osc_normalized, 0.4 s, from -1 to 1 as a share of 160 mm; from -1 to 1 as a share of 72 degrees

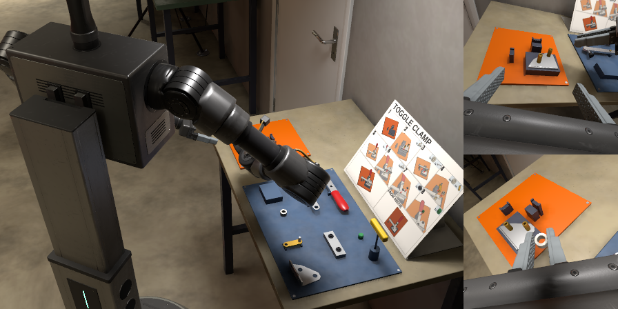R 483 -302 963, 81 6 -59, 8 -100 1, 20. L 489 -107 965, 42 -81 -41, -89 -46 0, 110. Camera -900 -823 2086, 71 33 -62, 41 -91 -2

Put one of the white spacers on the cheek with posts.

[0.318, 0.403, -0.050, 0.003, -0.001, 0.112, 0.83, 0.000, 0.000, 0.000, 0.000, 0.000, 0.000, -1.00]
